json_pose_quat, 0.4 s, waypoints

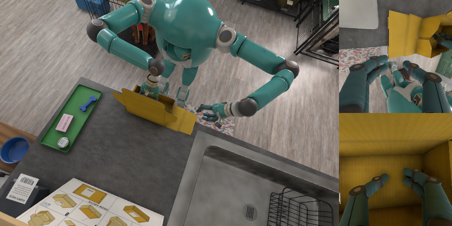R 530 -24 22, 40 -8 -91, 1 -100 9, 31, tips 0 -24 145, 12 24 146, -12 24 146. L 470 257 57, 0 -58 -81, 0 -81 58, 32, tips 0 25 146, 12 -24 146, -12 -24 147. Base. Camera 862 175 829, -39 -8 -92, -37 92 8
{"right": {"position": [0.530, -0.024, 0.022], "rotation": [0.043, 0.978, 0.014, 0.202], "gripper": 0.031, "thumb": [0.000, -0.024, 0.145], "index": [0.012, 0.024, 0.146], "middle": [-0.012, 0.024, 0.146]}, "left": {"position": [0.470, 0.257, 0.057], "rotation": [0.304, 0.953, 0.001, 0.002], "gripper": 0.032, "thumb": [0.000, 0.025, 0.146], "index": [0.012, -0.024, 0.146], "middle": [-0.012, -0.024, 0.147]}, "base": [0.000, 0.000, 0.000]}

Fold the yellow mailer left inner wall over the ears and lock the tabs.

{"right": {"position": [0.531, -0.025, 0.013], "rotation": [0.047, 0.979, 0.015, 0.198], "gripper": 0.042, "thumb": [0.000, -0.034, 0.148], "middle": [-0.012, 0.027, 0.148]}, "left": {"position": [0.472, 0.254, 0.033], "rotation": [0.305, 0.952, 0.000, 0.002], "index": [0.012, -0.023, 0.146]}}
